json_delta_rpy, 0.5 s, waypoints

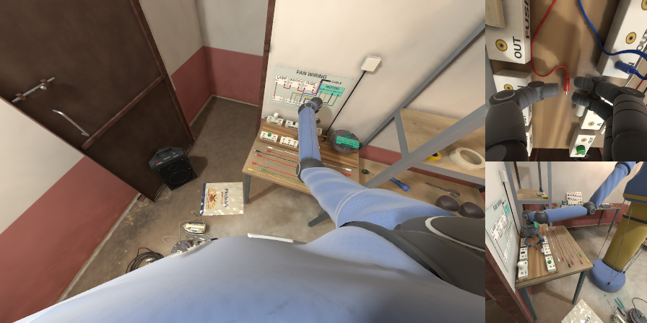R 899 -495 830, -3 9 -100, -95 32 6, 20, tips 0 -22 158, 15 21 160, -15 20 160. Base. Camera 128 -12 1735, 53 -4 -85, -8 -100 0

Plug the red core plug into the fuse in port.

{"arm": {"position": {"x": 2.3, "y": 2.2, "z": -29.0}, "rotation": {"roll": -0.9, "pitch": -2.3, "yaw": 1.2}, "grip": 0.12, "thumb": {"thumb_x": 0.0, "thumb_y": 0.8, "thumb_z": -0.8}, "index": {"index_x": 0.0, "index_y": -1.5, "index_z": 0.6}, "middle": {"middle_x": 0.0, "middle_y": -0.5, "middle_z": -0.8}}, "base": {"forward": -0.6, "left": 0.4, "turn_left": 0.0}}
